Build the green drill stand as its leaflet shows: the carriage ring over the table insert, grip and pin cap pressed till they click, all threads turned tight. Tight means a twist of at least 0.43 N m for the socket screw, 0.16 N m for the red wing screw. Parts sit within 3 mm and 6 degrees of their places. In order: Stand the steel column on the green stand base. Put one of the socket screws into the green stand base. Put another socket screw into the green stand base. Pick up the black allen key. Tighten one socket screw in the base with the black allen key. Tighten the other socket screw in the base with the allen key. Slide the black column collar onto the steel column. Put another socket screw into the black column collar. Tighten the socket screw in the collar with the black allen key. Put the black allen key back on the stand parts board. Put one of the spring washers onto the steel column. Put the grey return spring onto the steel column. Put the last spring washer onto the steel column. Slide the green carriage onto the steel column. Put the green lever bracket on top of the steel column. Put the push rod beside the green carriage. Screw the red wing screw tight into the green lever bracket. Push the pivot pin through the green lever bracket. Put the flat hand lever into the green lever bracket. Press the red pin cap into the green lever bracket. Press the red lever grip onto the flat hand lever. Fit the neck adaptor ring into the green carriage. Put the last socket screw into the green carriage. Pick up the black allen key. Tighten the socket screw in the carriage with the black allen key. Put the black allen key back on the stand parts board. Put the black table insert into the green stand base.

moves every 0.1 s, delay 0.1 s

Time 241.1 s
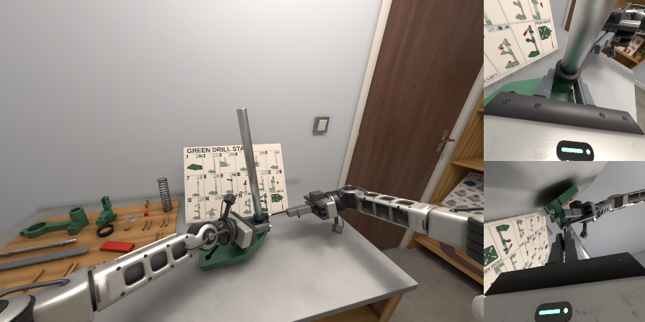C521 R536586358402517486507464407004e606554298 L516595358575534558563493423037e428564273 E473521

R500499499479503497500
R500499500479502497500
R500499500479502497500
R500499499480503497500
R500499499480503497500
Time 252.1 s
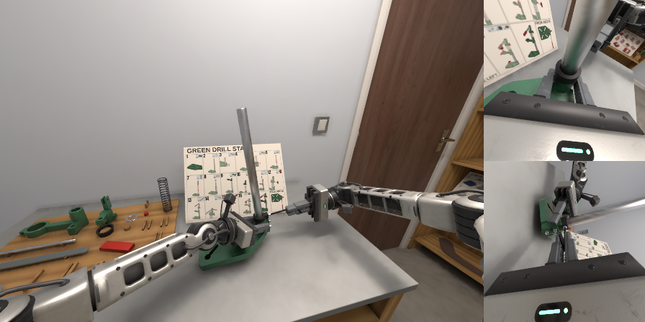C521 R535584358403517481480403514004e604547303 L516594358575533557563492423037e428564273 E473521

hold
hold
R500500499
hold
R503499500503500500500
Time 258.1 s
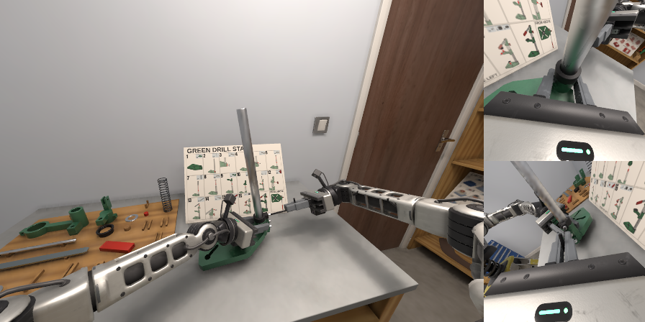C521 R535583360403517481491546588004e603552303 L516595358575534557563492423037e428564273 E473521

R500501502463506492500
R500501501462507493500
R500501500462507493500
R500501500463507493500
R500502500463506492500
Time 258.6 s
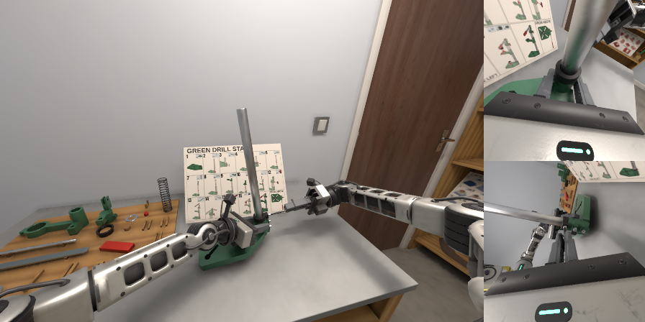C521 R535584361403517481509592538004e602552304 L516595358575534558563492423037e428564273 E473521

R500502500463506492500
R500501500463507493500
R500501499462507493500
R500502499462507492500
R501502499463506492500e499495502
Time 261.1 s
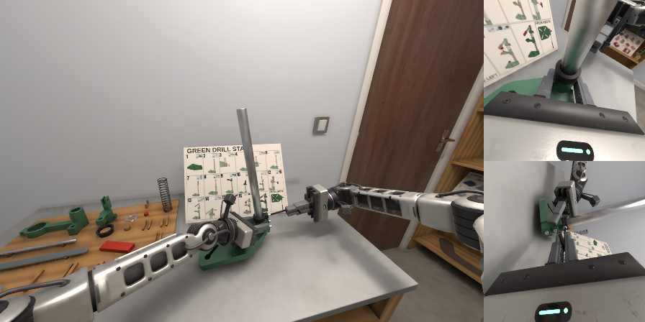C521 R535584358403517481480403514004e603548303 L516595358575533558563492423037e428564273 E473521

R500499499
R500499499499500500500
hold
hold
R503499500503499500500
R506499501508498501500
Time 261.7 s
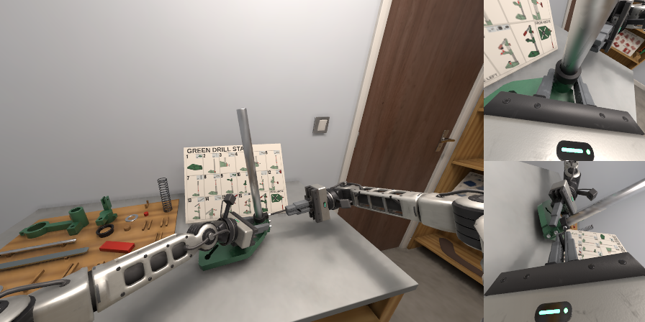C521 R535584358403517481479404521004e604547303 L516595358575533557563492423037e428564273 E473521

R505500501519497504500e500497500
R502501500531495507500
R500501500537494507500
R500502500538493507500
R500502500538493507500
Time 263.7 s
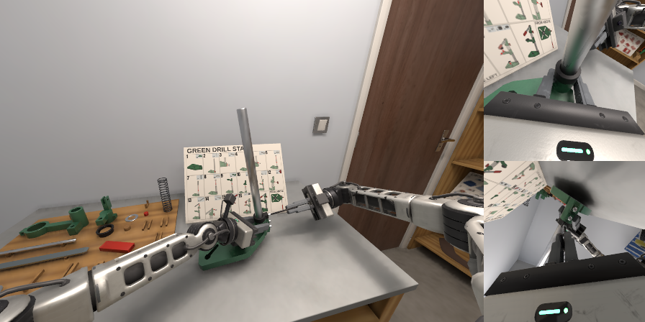C521 R536585361403518481525576440004e602551304 L516595358575534557563492423037e428564273 E473521

R499498500538493508500
R500498500538493507500
R500497500538493507500
R500497499538494507500
R499497499538494508500
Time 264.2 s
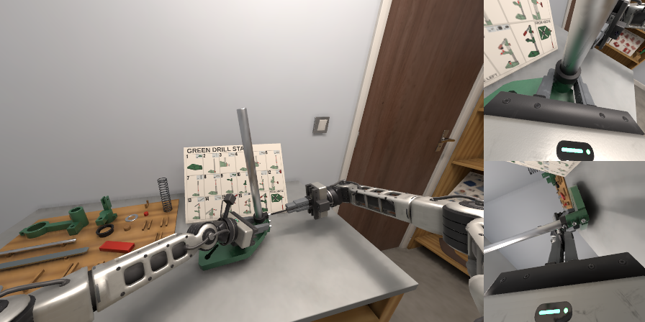C521 R536584361403517481518598499004e602552304 L516595358575534557563492423037e428564273 E473521

R500497499538493508500
R500498499537493507500
R500498498537493507500
R500498498538493508500e501497499
R500498498538493508500
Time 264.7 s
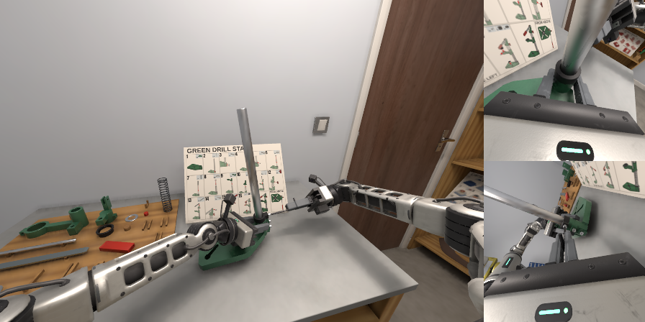C521 R536583361403517481499571570004e602552303 L516595358575534557563492423037e428564273 E473521

R500498498538494507500
R500499498538494507500
R500499497538493508500
R500499497538493508500
R500500497538493507500
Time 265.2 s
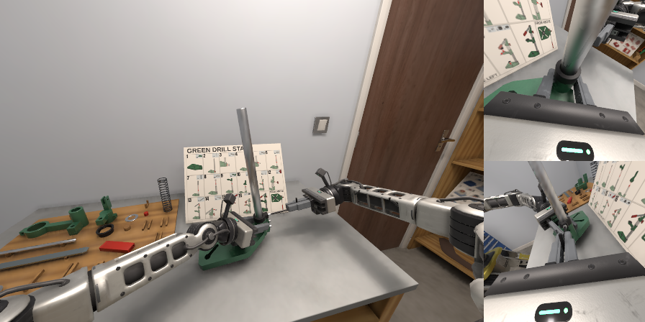C521 R536582360403517481484515598004e603552303 L516595358575534557563492423037e428564273 E473521

R501500498538493507500
R501500498537493508500
R500501497535494507500
R497500497522496504500
R495500498506499501500
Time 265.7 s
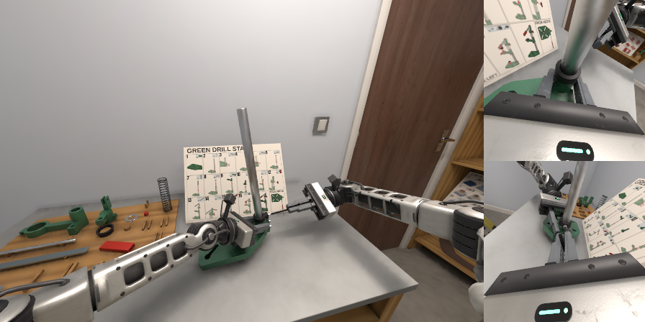C521 R536583359403517481475447581004e604553301 L516595358575534557563492423037e428564273 E473521

R496500500492502499500
R497500500482503497500
R497499501476504495500
R497499501475504495500
R497500500483503497500
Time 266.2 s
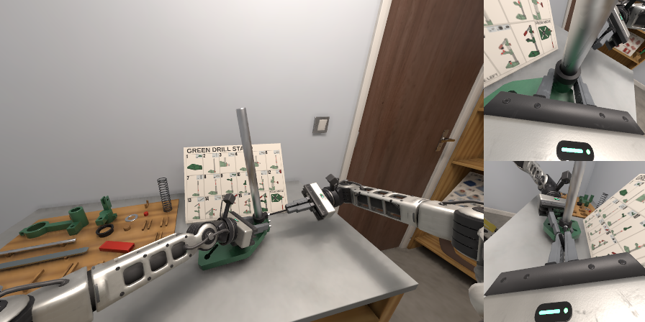C521 R535583359403517481476461589004e604553302 L516595358575534558563492423037e428564273 E473521

R498500499
hold
hold
R498500500488502498500
R498500501477504496500
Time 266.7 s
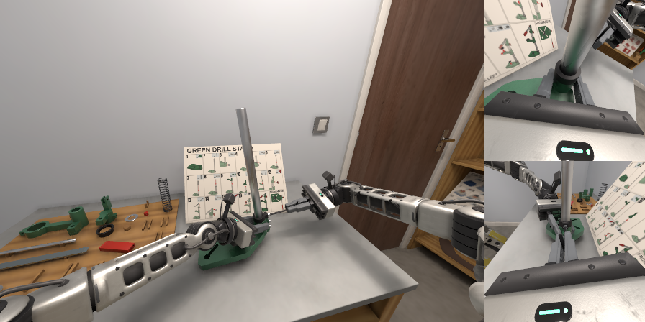C521 R535583359403517481477475594004e604553302 L516594358575534557563492423037e428564273 E473521

R497499501473505495500
R497499501472505494500
R498500500472505495500
R498500500472505495500
R498500501472505495500
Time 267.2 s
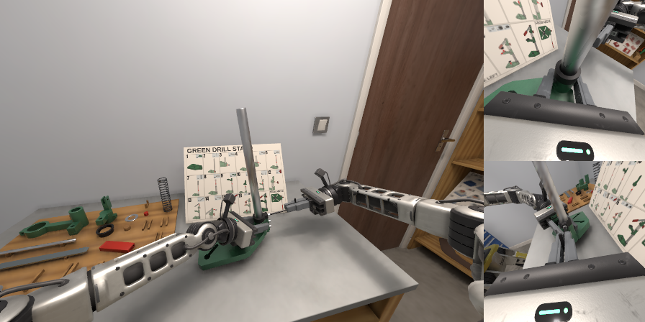C521 R535583360403517481485522596004e603553302 L516595358575534557563492423037e428564273 E473521

R498500501472505495500e498495504
R499501501472505495500
R499500501474505494500
R499500500484503496500
hold
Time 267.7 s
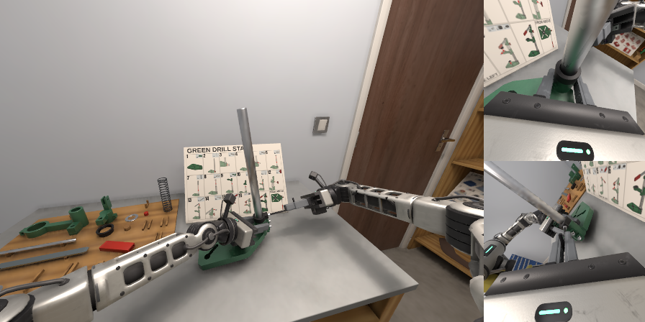C521 R534583361403517481498569572004e602551304 L516595358575534557563492423037e428564273 E473521

hold
R500500500484503497500
R500501501468506494500
R500502501462507493500
R500502500462507493500
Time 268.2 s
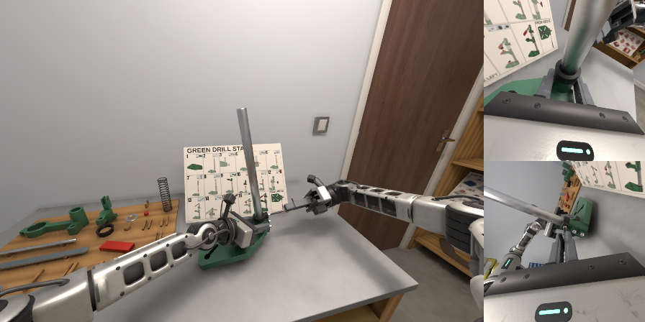C521 R534583361403517481505585553004e602551304 L516595358575534557563492423037e428564273 E473521

R500502500462507492500
R500502500462507492500
R500502499461507492500
R500501499461507493500
R500501499462507493500
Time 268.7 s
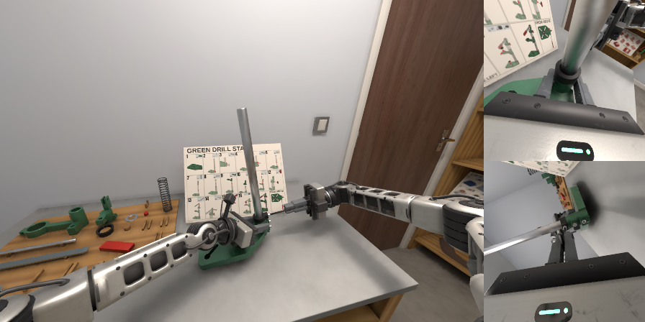C521 R534585361403517481520596483004e602551304 L516595358575534557563492423037e428564273 E473521

R500502499462506492500
R501502498462506492500
R501501498461507492500
R500500498461507492500
R500500497462507493500
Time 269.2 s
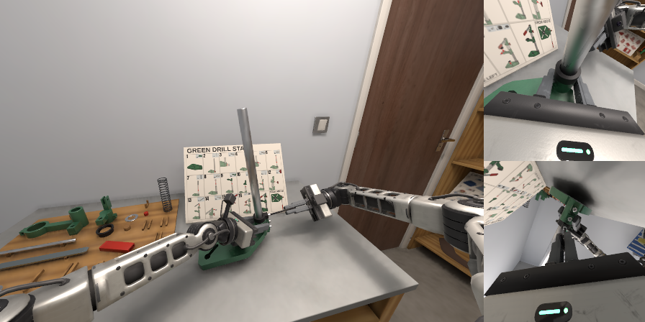C521 R535585360403517481525551418004e602550304 L516595358575534557563492423037e428564273 E473521

R501501497462507493500
R500500497462507492500
R500499498462506492500
R500499497461506493500
R500499497461507493500
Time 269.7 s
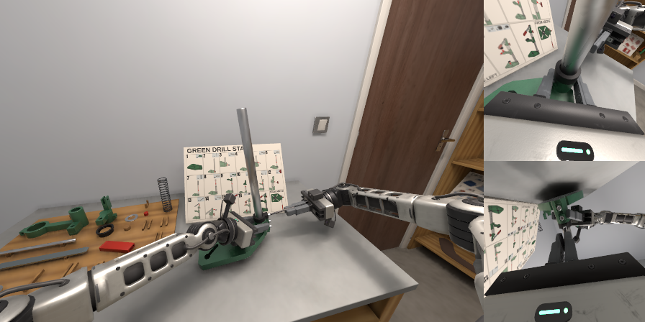C521 R535586359403517481516481403004e603550304 L516594358575534557563492423037e428564273 E473521

R500499497462507492500e501494501
R500499498462506492500
R500498498461506492500
R500498498461507492500
R500498498462507493500
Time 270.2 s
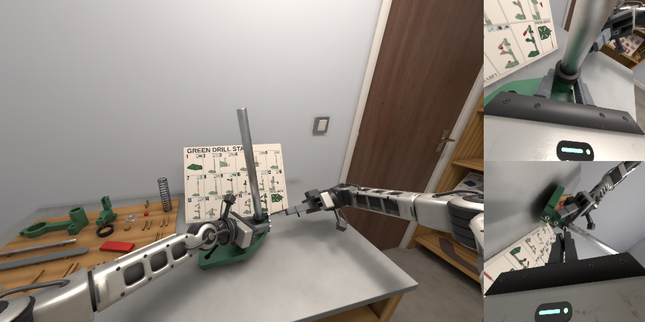C521 R535585358403517481500425434004e603548304 L516595358575534557563492423037e428564273 E473521

R500498499462507493500
R499498499462507492500
R499497499461507492500
R499497499464506493500
R499498500478504496500
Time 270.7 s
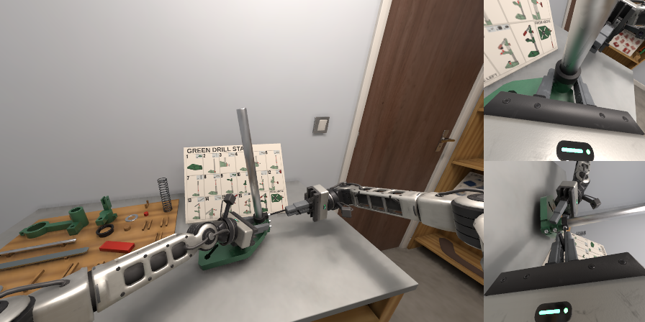C521 R535584358403517481481402508004e604547303 L516595358575534557563492423037e428564273 E473521

R500499500492501499500
R500500499
R500500499500500500500
hold
R503499500503499500500
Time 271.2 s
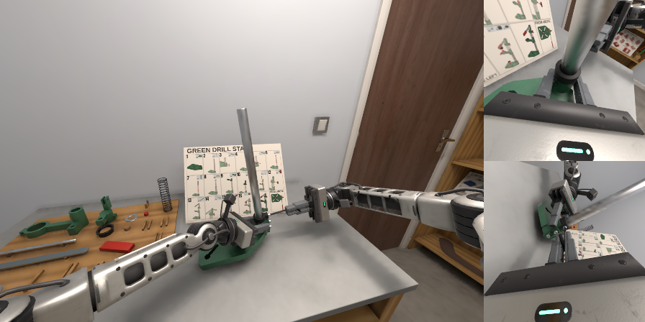C521 R535584358403517481479404521004e603547303 L516595358575534557563492423037e428564273 E473521

R505499501508499501500
R505500500520497504500
R503501500531494506500
R501501500536493507500
R499501500538494507500
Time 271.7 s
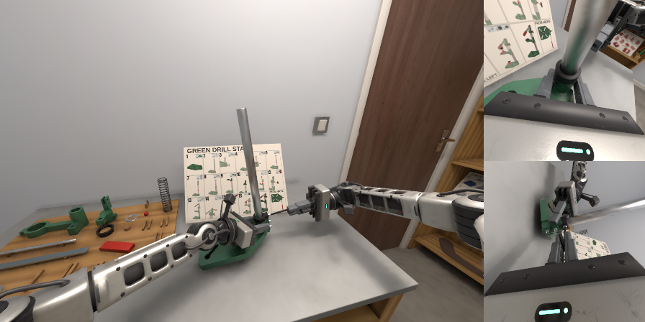C521 R537584358403517481484402493004e603547303 L516595358575533557563492423037e428564273 E473521

R500501500538494507500
R500501500538493507500
R500502501538493508500
R500502501537493508500
R500500501537494507500
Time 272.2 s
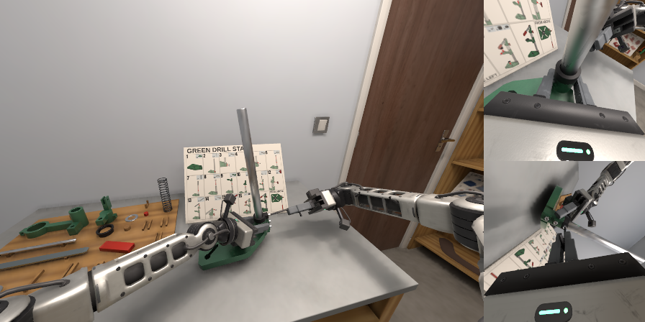C521 R536585359403517481501429430004e603549303 L516595358575534557563492423037e428564273 E473521

R499500501538494507500e499499502
R500500502538493507500
R500500502538493507500
R499500501538493508500
R499499501538494508500
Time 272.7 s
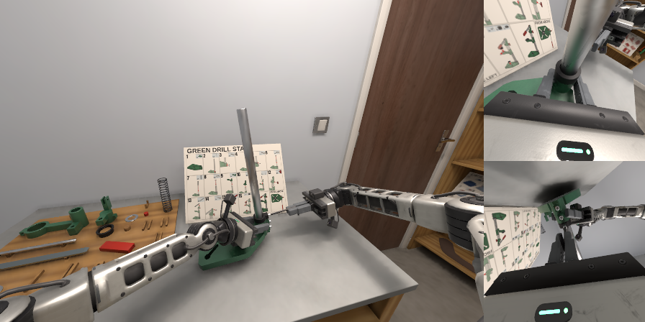C521 R536586360403517481519499402004e602550304 L516595358575534557563492423037e428564273 E473521

R500499502538494507500
R500499502538494507500
R499498501538493507500
R499498501538493507500
R499498501538493508500
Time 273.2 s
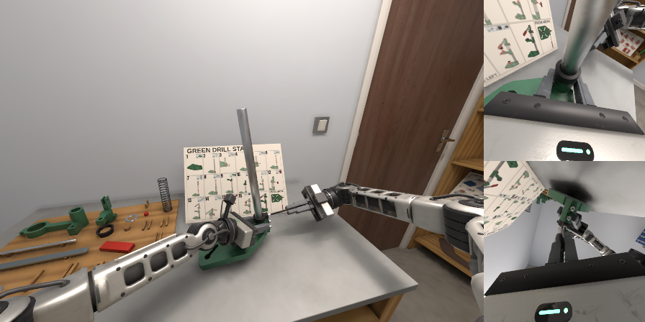C521 R536585361403518481526566429004e602551304 L516595358575534557563492423037e428564273 E473521

R499498500537493508500
R500497500537494507500
R500497500538494507500
R500497500538493508500e499498502
R499498499538493508500
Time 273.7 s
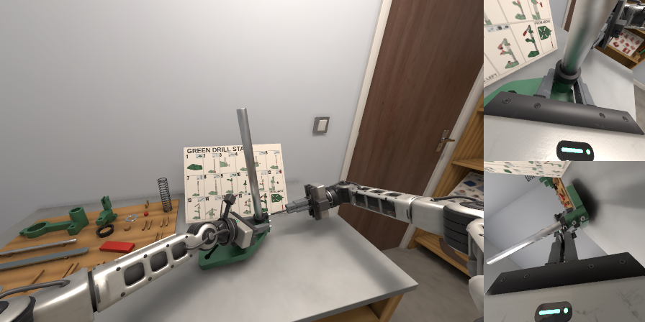C521 R536584361403517482520597485004e602552304 L516595358575534557563492423037e428564273 E473521

R499497499538494507500
R500498499538494507500
R500498499538493507500
R500498498538493508500
R500497498538493508500
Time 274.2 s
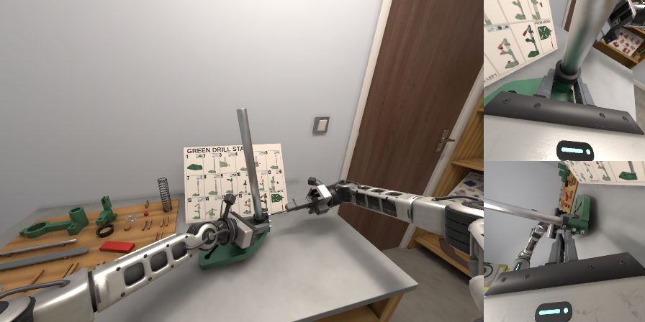C521 R536583361403517481503580560004e602552304 L516595358575534557563492423037e428564273 E473521

R500498498537493507500
R500499497537493507500
R500498497538493508500
R501498498538494508500
R501499498538494507500
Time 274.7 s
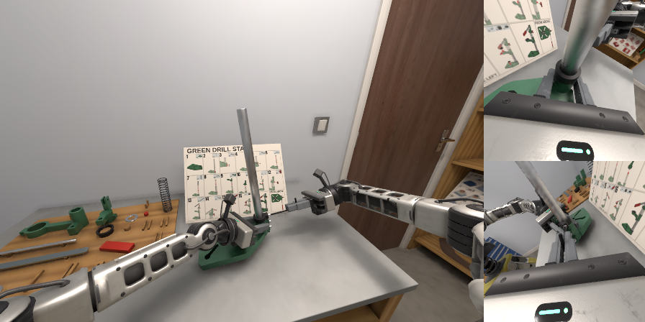C521 R536583360403517481486529595004e603552303 L516595358575534557563492423037e428564273 E473521

R500500497538493507500
R500500497538493507500
R500500497538493508500
R500501498535494507500
R497501498522496504500
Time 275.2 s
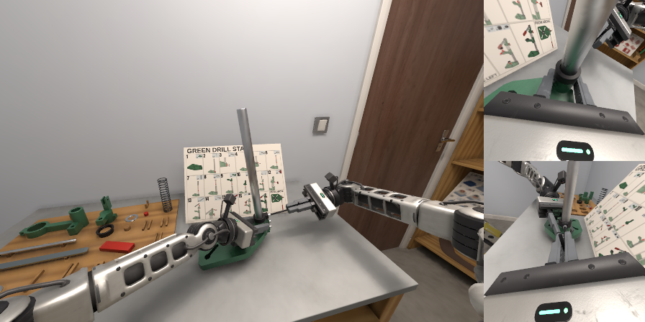C521 R536583359403517481476458588004e604553301 L516595358575534557563492423037e428564273 E473521

R495500498506499501500
R496499499492501499500e499496502
R497499500482503497500
R498499500476504495500
R498500500475504495500
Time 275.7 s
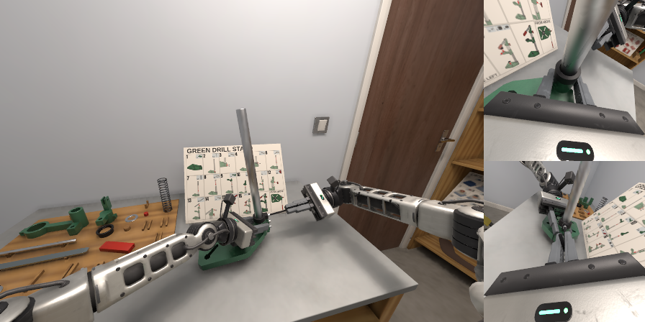C521 R535583359403517481475452584004e604552302 L516595358575533557563492423037e428564272 E473521

R499500500483503497500
R500499500
hold
hold
R500499501485503497500
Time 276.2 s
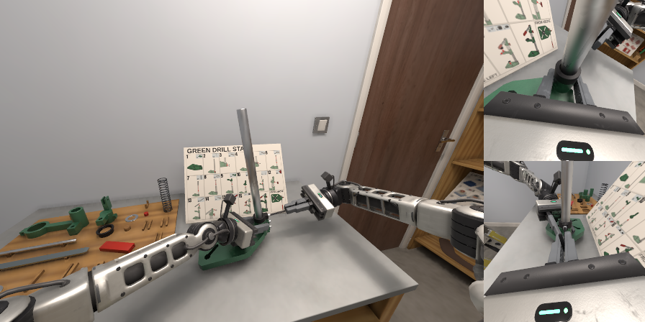C521 R534583359403517481477475594004e603552302 L516595358575534557563492423037e428564273 E473521

R500499502469506494500
R499500502463507493500
R499500501462507493500
R500500501462507492500
R500500501462506492500
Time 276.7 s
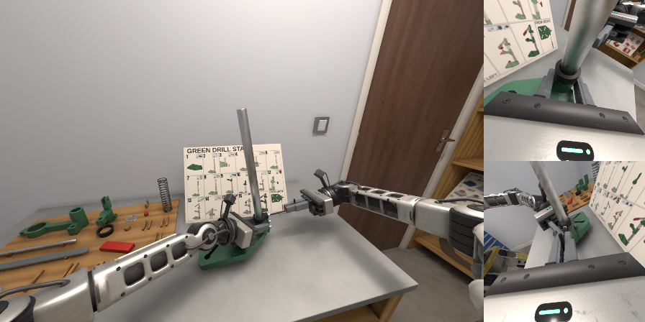C521 R534583360403517481486526595004e603552303 L516595358575534557563492423037e428564273 E473521

R500501501463506493500
R500501501463507493500
R500501501462507492500
R500501501462507492500
R500502501462507493500
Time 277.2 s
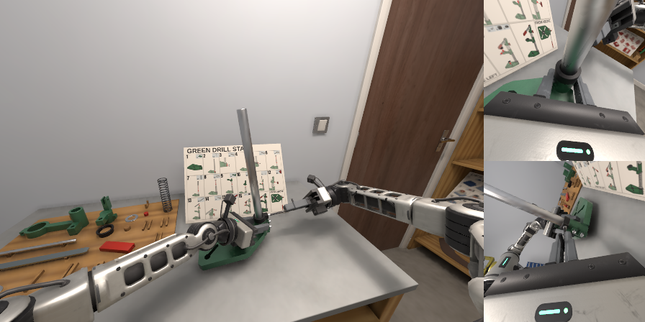C521 R534584361403517481504583556004e602552304 L516595358575534557563492422037e428564273 E473521

R500502500462507493500
R500501500462507493500
R500501499463506492500
R500502499463506492500
R500502499462507493500e500496501
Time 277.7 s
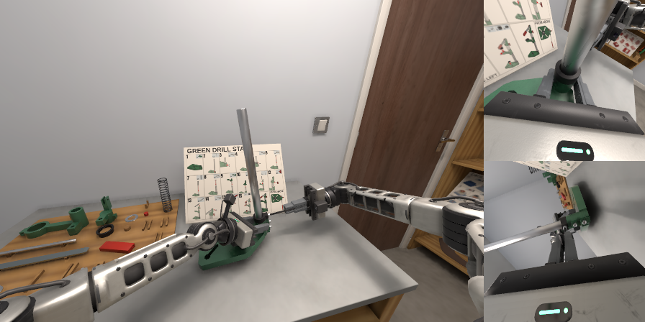C521 R534585361403517481520597487004e602552304 L516595358575534557563492423037e428564273 E473521

R500502499462507493500
R500501499462506492500
R500501498462507492500
R500501497462507492500
R501501497463507492500
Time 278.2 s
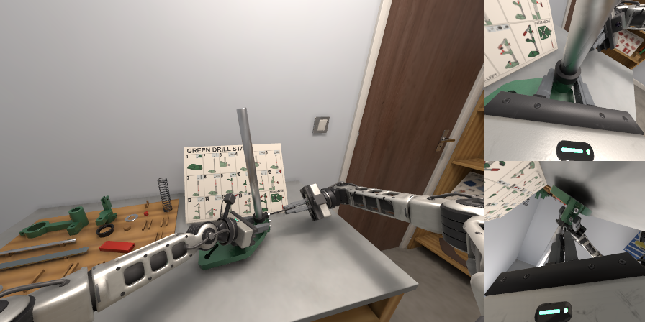C521 R534586361403517481525561425004e602551305 L516595358575534557563492423037e428564273 E473521

R500500498463506493500
R500500498462506493500
R500500497462507492500
R500499497462507492500
R500499497462507493500
